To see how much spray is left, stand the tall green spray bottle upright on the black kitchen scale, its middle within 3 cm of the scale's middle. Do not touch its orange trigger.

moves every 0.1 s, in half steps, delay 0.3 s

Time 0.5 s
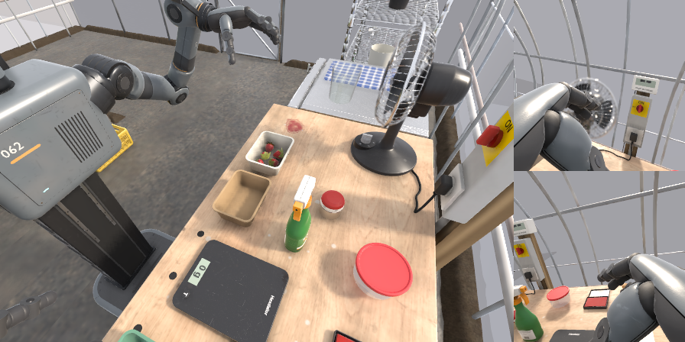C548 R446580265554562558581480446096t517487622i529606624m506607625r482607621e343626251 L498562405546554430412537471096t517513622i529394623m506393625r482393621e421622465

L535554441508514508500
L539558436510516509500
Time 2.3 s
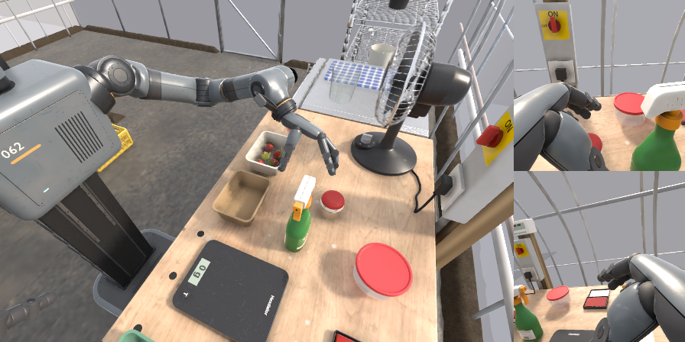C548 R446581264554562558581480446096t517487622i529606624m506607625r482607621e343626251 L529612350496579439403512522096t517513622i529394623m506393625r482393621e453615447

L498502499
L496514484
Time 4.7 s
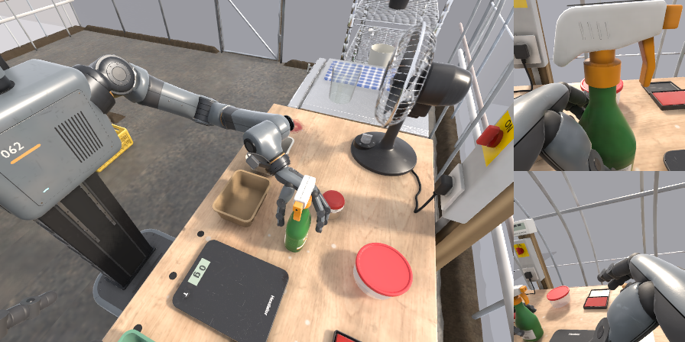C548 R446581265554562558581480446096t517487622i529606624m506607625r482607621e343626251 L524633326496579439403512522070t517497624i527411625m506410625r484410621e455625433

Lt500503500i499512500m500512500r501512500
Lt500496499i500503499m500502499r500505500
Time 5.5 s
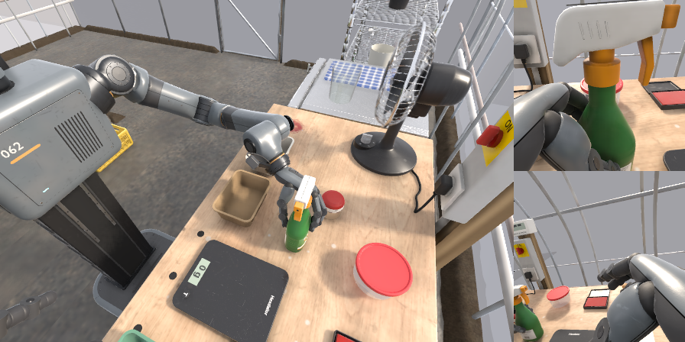C548 R446580265554561558581480446096t517487622i529606624m506607625r482607621e343626251 L523633326496579439403512522046t517486623i526425624m506423624r485426621e455625433

hold
hold
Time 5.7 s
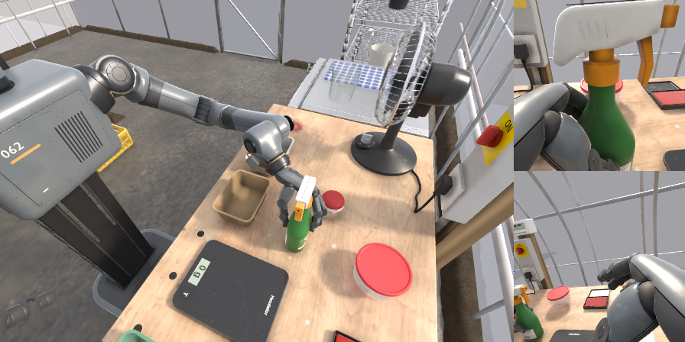C548 R446581264554562558581480446096t517487622i529606624m506607625r482607621e343626251 L524633326496579439403512522045t517486623i526425624m506423624r485427621e455625433

L499486502
L500472500
L495448496
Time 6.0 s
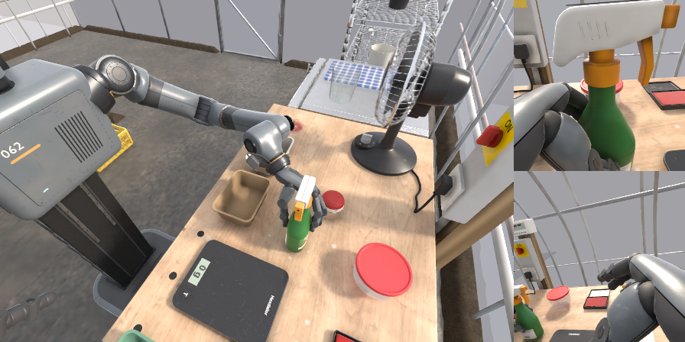C548 R446581264554562558581480446096t517487622i529606624m506607625r482607621e343626251 L524633326496579439403512522045t517486624i526426624m506424624r485427621e455625433

L486432492
L467428476
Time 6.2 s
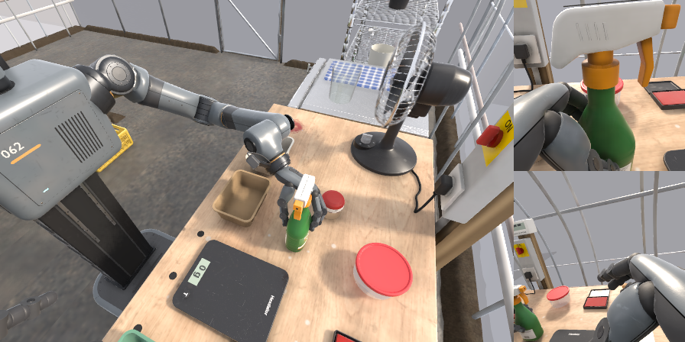C548 R446581264554562558581480446096t517487622i529606624m506607625r482607621e343626251 L524632326496579439403512522045t516486624i526426624m506424625r485427621e455624433

L447436460e517490476
L430458447e511502468
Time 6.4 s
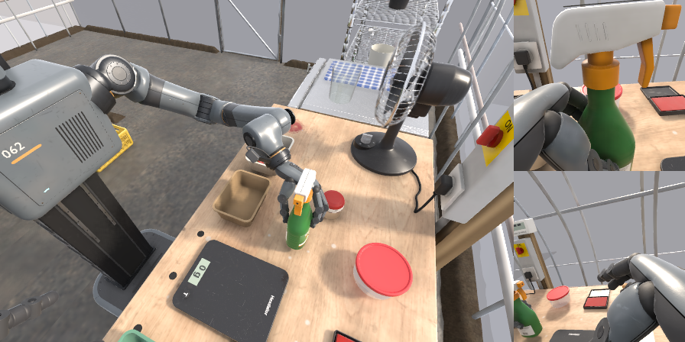C548 R447581265554562558582480446096t517487622i529606624m506607625r482607621e343626251 L523626325496579439403512522045t516486624i526426624m506424625r485427621e456623433

L421480440e508508465
L417494439e506510462
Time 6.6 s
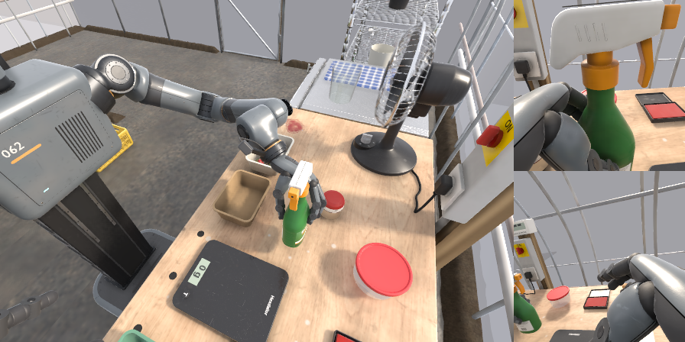C548 R446580265554562558581480446096t517487622i529606624m506607625r482607621e343626251 L519619322496579439403512522045t516486624i526426624m506424625r485427621e459620432

L418496437t506459488r500507498e506510458
L418500437e505510454
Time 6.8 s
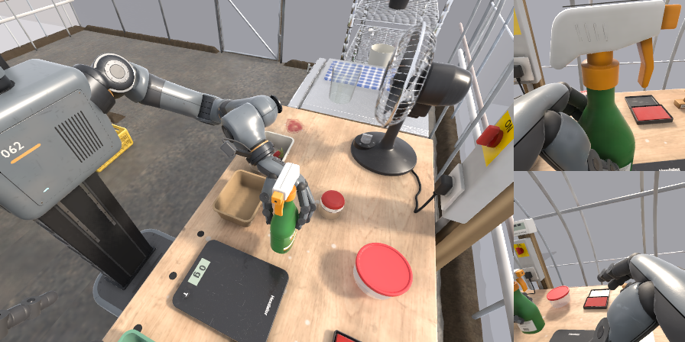C548 R446581264554562558581480446096t517487622i529606624m506607625r482607621e343626251 L511616316496579439403512522045t516486624i526426624m506424625r485427621e460620428

L421506440e503512453
L434516453e496514462
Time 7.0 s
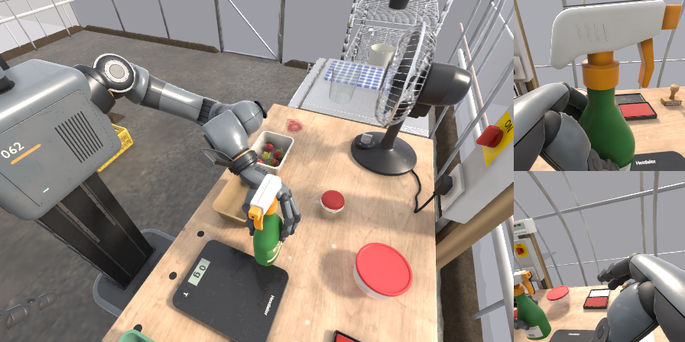C548 R446581264554562558581480446096t517487622i529606624m506607625r482607621e343626251 L502616310496579439403512522045t516486624i526426624m506424625r485427621e461622424

L451526466500502500500
L474530482
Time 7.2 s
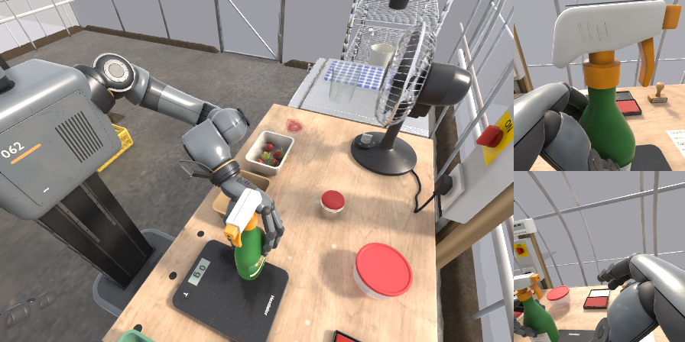C548 R446581264554562558581480446096t517487622i529606624m506607625r482607621e343626251 L493616303496579439403512522045t517487624i526426624m506424625r485427621e461623419

L489526495
L498512501
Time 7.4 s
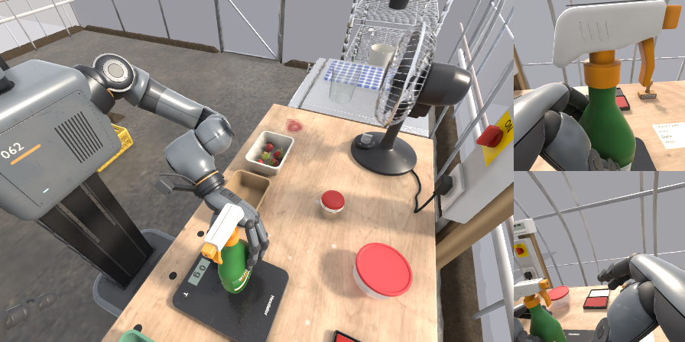C548 R446581264554562558581480446096t517487622i529606624m506607625r482607621e343626251 L487618298496579439403512522045t517487624i526426624m506424625r485428621e461624414

hold
L499498502
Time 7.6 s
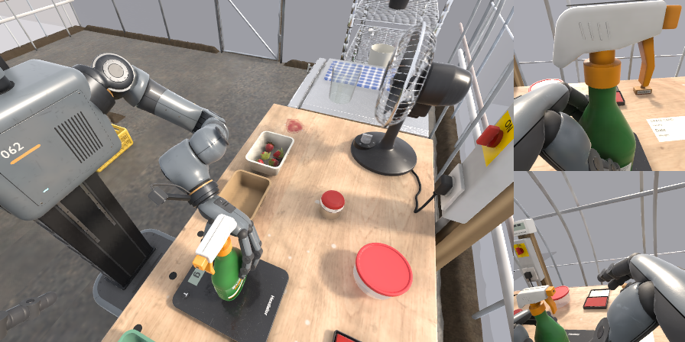C548 R446581264554562558581480446096t517487622i529606624m506607625r482607621e343626251 L484622296496579439403512522045t517487624i526426624m506424625r485428621e460626413

hold
L499498502
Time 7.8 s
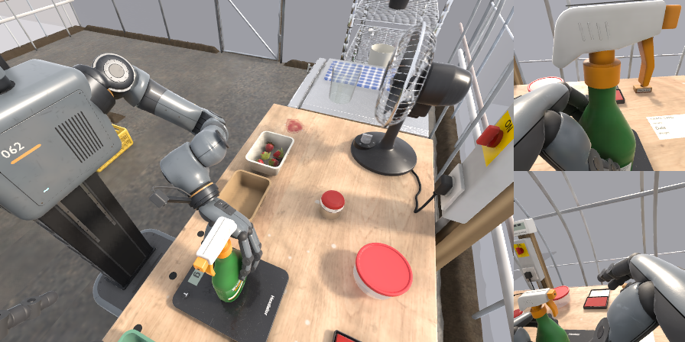C548 R446581264554562558582480446096t517487622i529606624m506607625r482607621e343626251 L484623296496579439403512522045t517487624i526426624m506424625r485428621e459626413

L499506502
L499514502
L498518501
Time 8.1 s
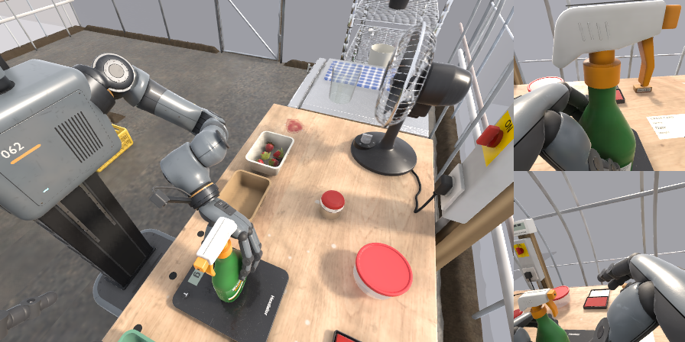C548 R446581264554562558581480446096t517487622i529606624m506607625r482607621e343626251 L484624296496579439403512522045t517487624i526426624m506424625r485428621e459626414

L498516501
L499512502
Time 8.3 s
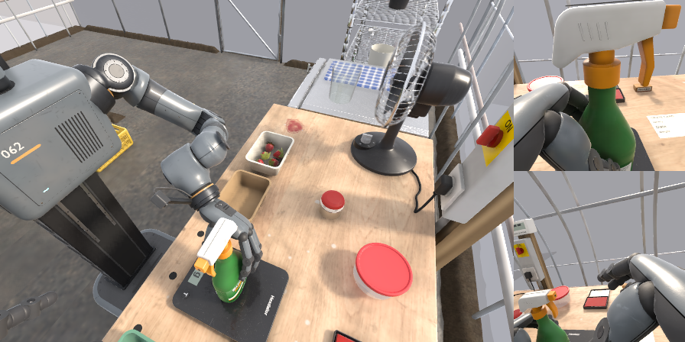C548 R446581264554562558581480446096t517487622i529606624m506607625r482607621e343626251 L484625296496579439403512522045t517487624i526426624m506424625r485428621e459627414

L501506502
L499504502r500505499
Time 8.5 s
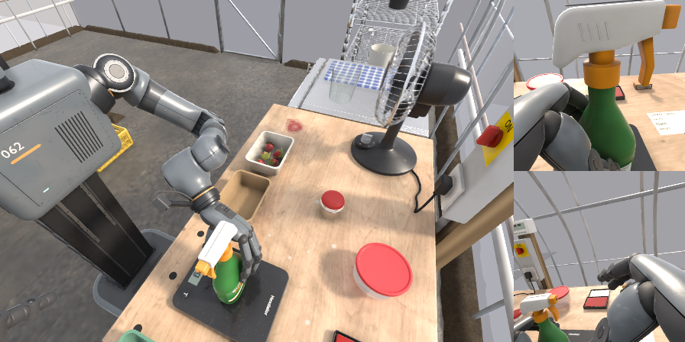C548 R446581264554562558581480446096t517487622i529606624m506607625r482607621e343626251 L484627296496579439403512522045t517487624i526426624m506424625r485428621e458627415

hold
hold
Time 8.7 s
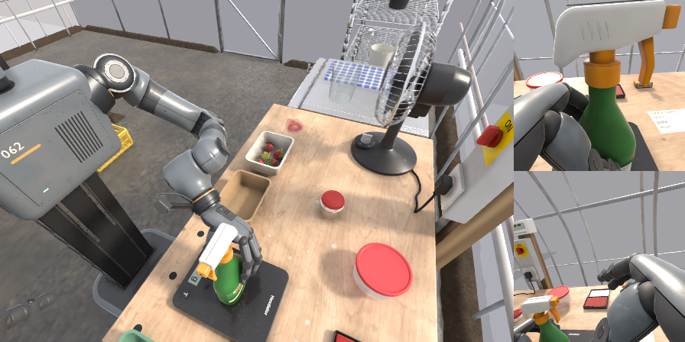C548 R446581264554562558581480446096t517487622i529606624m506607625r482607621e343626251 L484628296496579438403512522045t517487624i526426624m506424624r485428621e458628415

Lt501478497i499511498m500506499r500502500
Lt499500500i500501500m500501500r500501500
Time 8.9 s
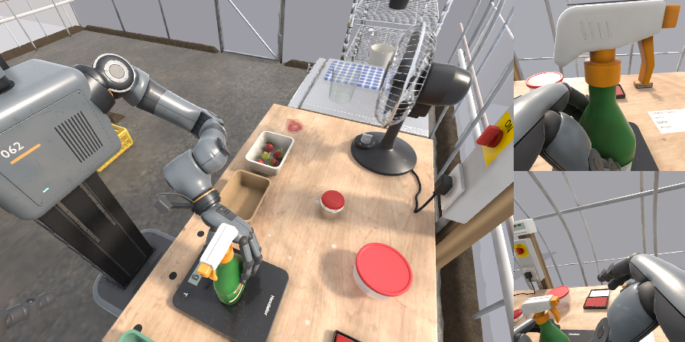C548 R446580265554562558581480446096t517487622i529606624m506607625r482607621e343626251 L484628296496579438403512522045t518486624i526426624m506424624r485428621e458628415

Lt500501500i500499500m500499500r500499500
L499500502t500501500i500498500m500498500r500498500
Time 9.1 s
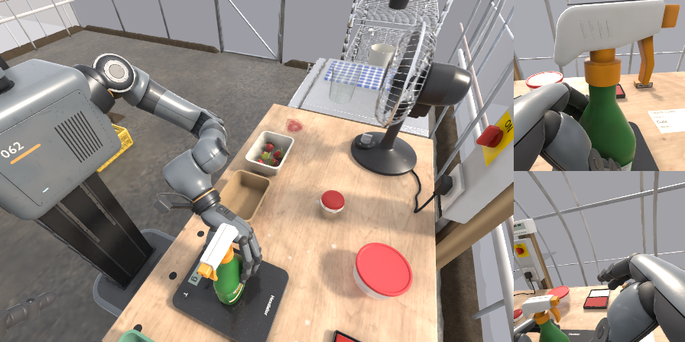C548 R446581264554562558581480446096t517487622i529606624m506607625r482607621e343626251 L484628296496579438403512522045t518487624i526426624m506424624r485428621e458628415

L501498504t500501500i500498500m500498500r500497500
L504494509t500502500i500498500m500497500r500497500
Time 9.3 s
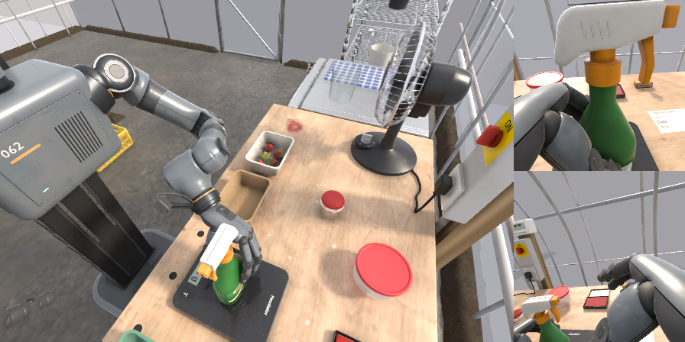C548 R446581265554562558581480446096t517487622i529606624m506607625r482607621e343626251 L484628296496579438403512522048t518488624i526425625m506424625r485427621e458628415

L503486518t499506499i501492500m500492500r499490500e497500510
L506478524t499509499i501487500m500487500r499486500e498498514
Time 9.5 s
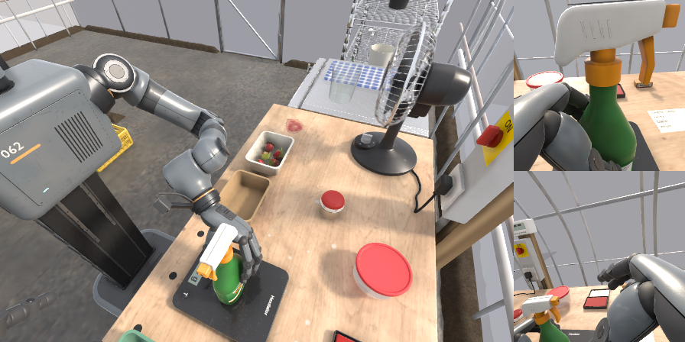C548 R446581264554561558581480446096t517487622i529606624m506607625r482607621e343626251 L484628296496579439403512522050t518489624i526423625m506422625r485426621e458628415

L507468535t499512500i502484500m500484500r498483500e504492524
L511460549t499513500i502483500m500483500r499484500e503486532
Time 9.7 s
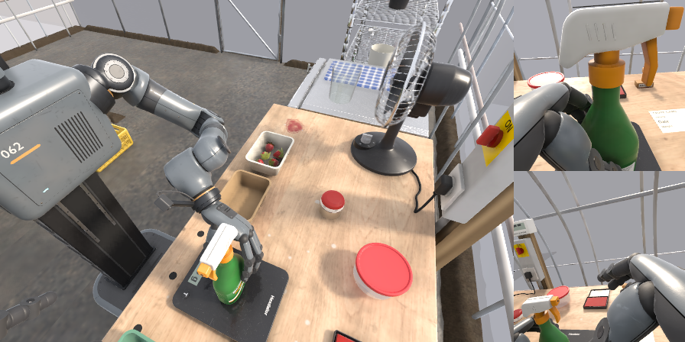C548 R446581264554561558581480446096t517487622i529606624m506607625r482607621e343626251 L485628298496579439403512522053t518491624i526422625m506421625r485424621e458627416

L512450561t500514499i501487500m500483500r499486500
L515440571t500510498i501492499r499487500
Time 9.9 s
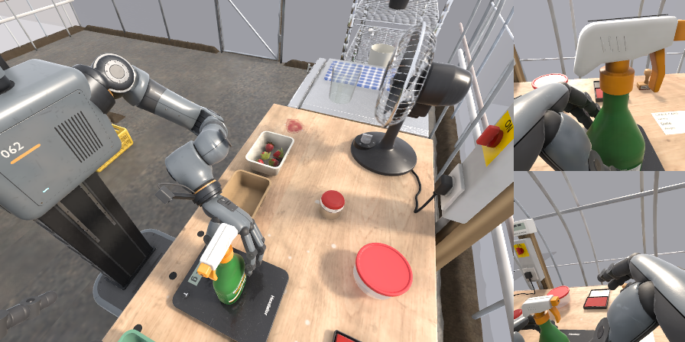C548 R446580265554562558581480446096t517487622i529606624m506607625r482607621e343626251 L485625301496579438403512522067t517496623i527413625m506412625r484414621e458627418

L518436576i501494498
L517436573e499476548
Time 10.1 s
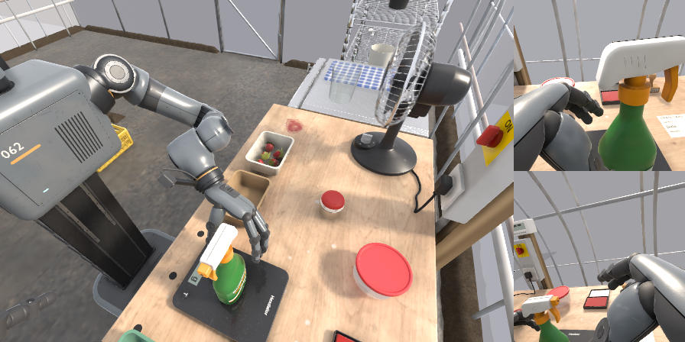C548 R446580264554561558581480446096t517487622i529606624m506607625r482607621e343626251 L487620306496579439403512522087t517505624i528402625m506401625r483404621e458626421

L514446562e496482536
L510460546e497486526
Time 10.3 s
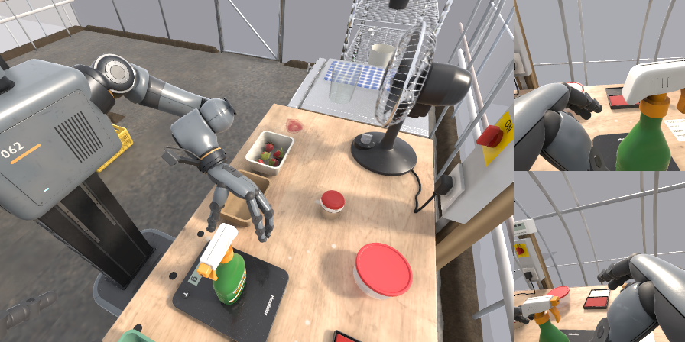C548 R446580265554561558581480446096t517487622i529606624m506607625r482607621e343626251 L488613315496579439403512522096t517512622i529397624m506393625r482396621e459623427

L506480524
L502494507
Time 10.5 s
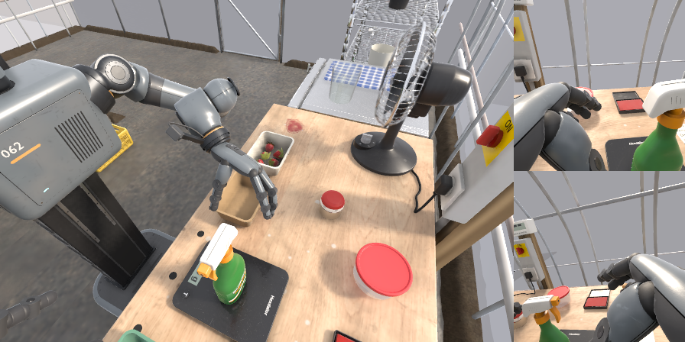C548 R446580265554561558582480446096t517487622i529606624m506607625r482607621e343626251 L490607322496579439403512522096t517513622i529394623m506393625r482393621e458620432

hold
hold
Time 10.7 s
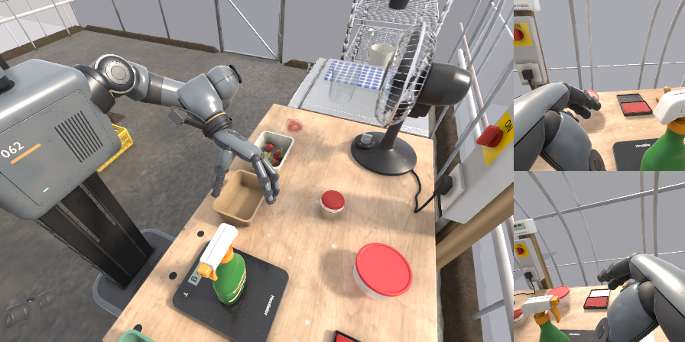C548 R446580265554561558581480446096t517487622i529606624m506607625r482607621e343626251 L491603327496579439403512522096t517513622i529393623m506393625r482393621e458619436

hold
hold
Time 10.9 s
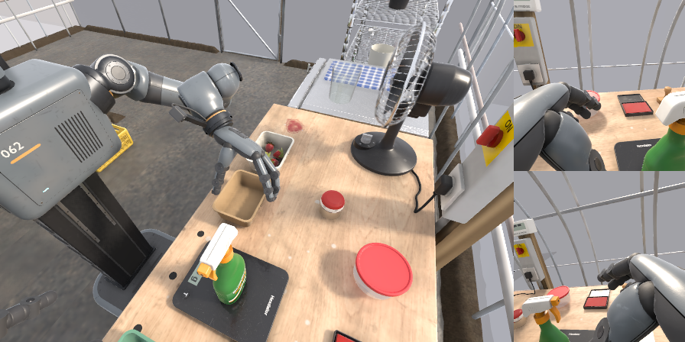C548 R446580265554561558581480446096t517487622i529606624m506607625r482607621e343626251 L491603327496579439403512522096t517513622i529393623m506393625r482393621e458618436

hold
hold
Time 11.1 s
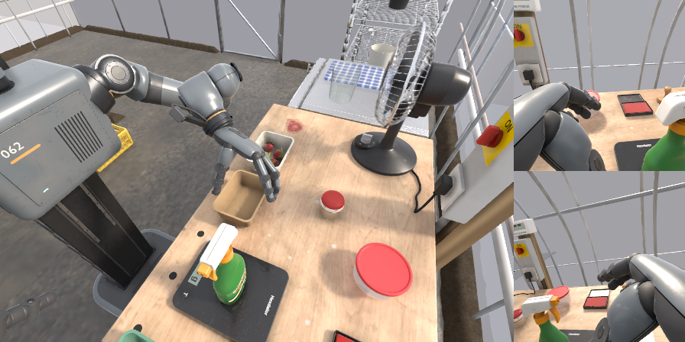C548 R446581264554562558581480446096t517487622i529606624m506607625r482607621e343626251 L491603327496579439403512522096t517513622i529393623m506393625r482393621e458618436

hold
hold
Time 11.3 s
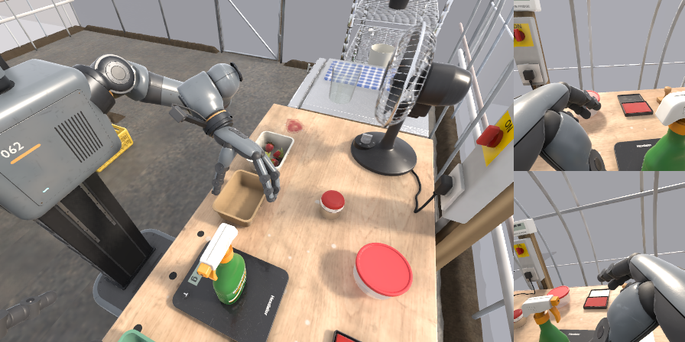C548 R446580265554562558581480446096t517487622i529606624m506607625r482607621e343626251 L491603327496579439403512522096t517513622i529393623m506393625r482393621e458618436

hold
hold
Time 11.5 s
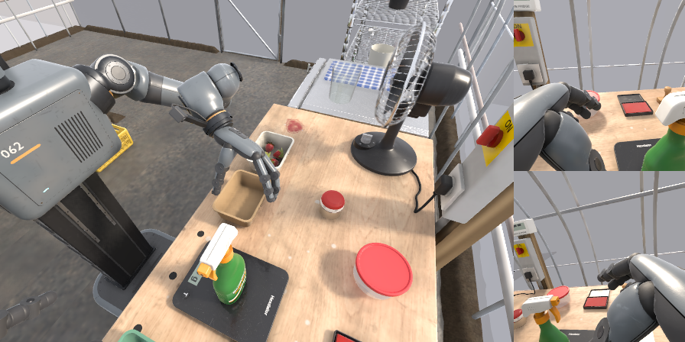C548 R446581264554562558581480446096t517487622i529606624m506607625r482607621e343626251 L491603327496579439403512522096t517513622i529393623m506393625r482393621e458618436

hold
hold
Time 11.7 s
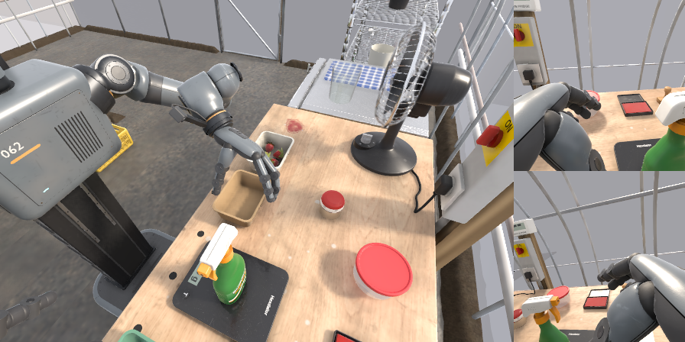C548 R446581264554562558581480446096t517487622i529606624m506607625r482607621e343626251 L491603327496579439403512522096t517513622i529393623m506393625r482393621e458618436

done
